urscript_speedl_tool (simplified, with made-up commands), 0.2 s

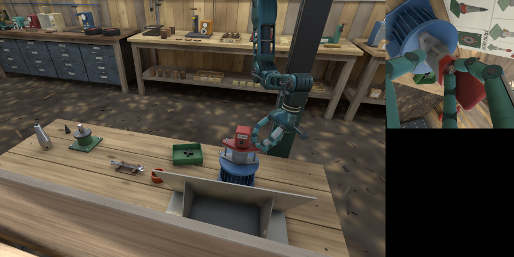R 239 488 619, -65 72 -23, -68 -69 -24, 35, tips 0 -47 153, 14 8 153, -13 7 153. Base. Camera 692, -1 56 83, 100 1 0

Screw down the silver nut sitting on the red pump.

speedl(in_tool([0.015, 0.001, -0.002, -0.01, -0.98, 1.04]), a=5)
rq_move(221)
set_thumb([0.000, 0.000, 0.000])
set_index([-0.015, -0.012, -0.007])
set_middle([0.000, 0.000, 0.000])
set_base([0.000, 0.000, 0.00])
